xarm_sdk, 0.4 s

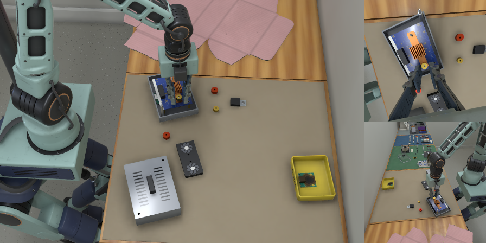R 349 133 63, 0 0 -100, 98 19 0, 21. Base. Camera 417 -712 1176, -4 56 -82, 100 6 -1
arm.set_servo_cartesian([349.1, 132.6, 62.5, 179.8, -0.1, 101.2])
arm.set_gripper_position(130)
base.move(0.0, 0.0, 0.0)

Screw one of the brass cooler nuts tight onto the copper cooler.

arm.set_servo_cartesian([354.9, 136.5, 62.7, 179.8, 0.4, 151.5])
arm.set_gripper_position(1)
base.move(-0.2, 0.0, 0.0)
